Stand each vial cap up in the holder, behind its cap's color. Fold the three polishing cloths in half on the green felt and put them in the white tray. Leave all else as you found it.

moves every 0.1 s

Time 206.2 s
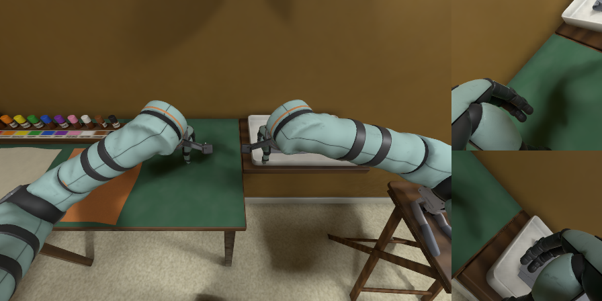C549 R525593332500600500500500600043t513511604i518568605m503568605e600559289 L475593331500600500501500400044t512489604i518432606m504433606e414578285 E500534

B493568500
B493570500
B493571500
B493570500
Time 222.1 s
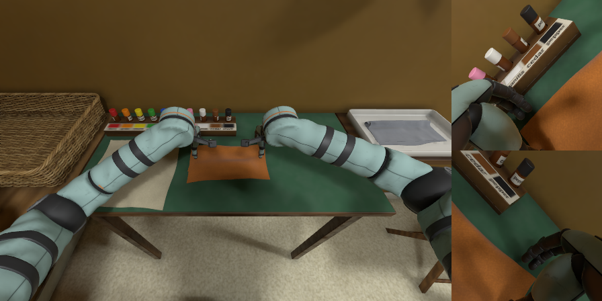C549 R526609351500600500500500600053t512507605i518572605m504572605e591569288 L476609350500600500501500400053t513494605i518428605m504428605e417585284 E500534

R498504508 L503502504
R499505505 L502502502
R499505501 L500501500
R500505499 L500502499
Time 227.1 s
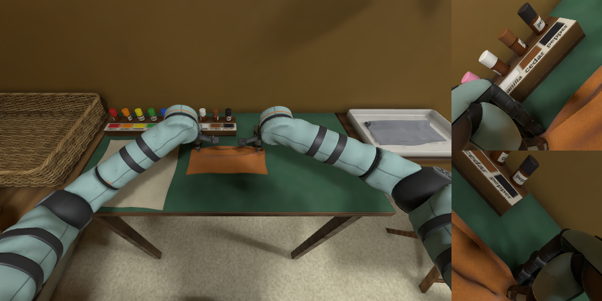C549 R525611354501600500500500600000t513525603i518537604m502537605e589570289 L476611354500600500501500400000t513478603i517467602m505465604e420585285 E500534

R501487496 L499488495
R500483494 L500483493t501483495
R500479493 L500479493
R500476493 L500477492
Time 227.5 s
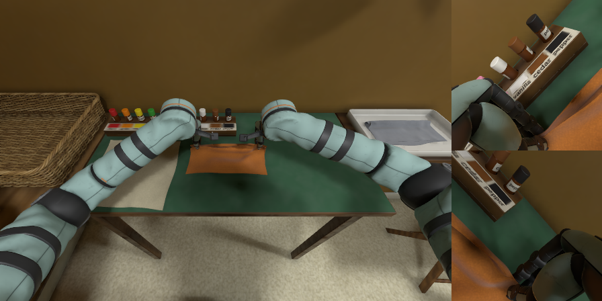C549 R526605352501600500500500600000t513525604i518537604m502537605e590567289 L476605352500600500501500400000t513478604i517466602m505466604e419583286 E500534

R500475492 L499475491
R500474490 L499473490
R500474490 L500474489
R500474489 L500474488
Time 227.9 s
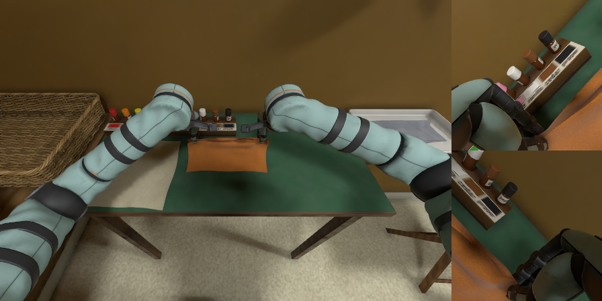C549 R526594348500600500500500600000t513525604i518537604m503537605e592562290 L476594348500600500501500400000t513478604i517466602m505466604e418580287 E500534

R500474489 L500474488
R500474488 L500475488
R500475488499500500500 L500475488
R500476488 L499476488
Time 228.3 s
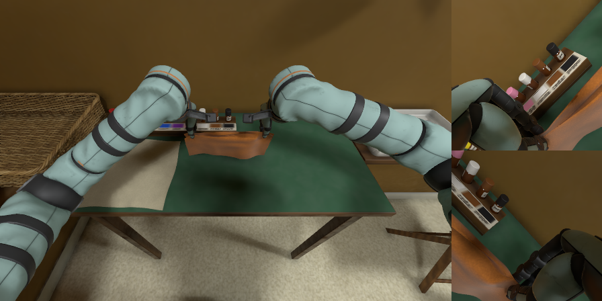C549 R526583343500600500500500600000t513525604i518537604m503537605e593555291 L476583343500600501501501400000t513478604i517466602m505466604e418575290 E500534

R500478489 L500477488
R500481490 L500480489
R500484491 L500484491
R500487493 L500487493
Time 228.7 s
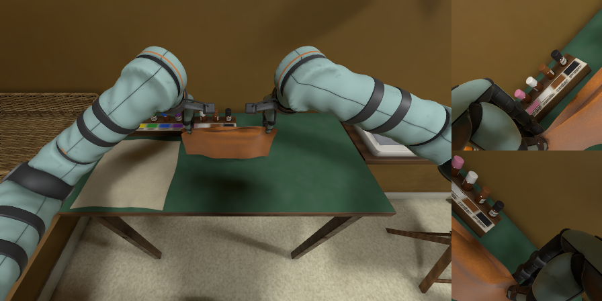C549 R526575339500600500500500600000t513525604i518537604m503537605e595549291 L476575339500600500501500400000t513478604i517466602m505466604e416568292 E500534

R500490495 L499490495
R500494497
L500497498
hold
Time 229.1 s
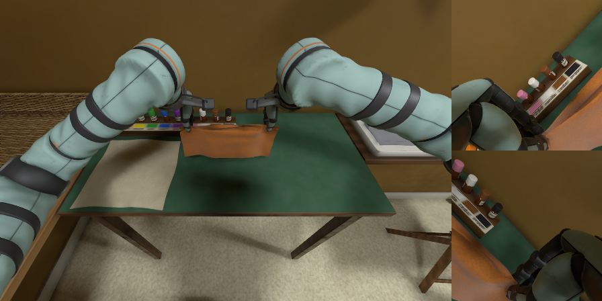C549 R526573338500600500500500600000t513525604i518537604m503537605e595547291 L476573338500600500501500400000t513478604i517466602m505466604e415566292 E500534

hold
hold
hold
hold
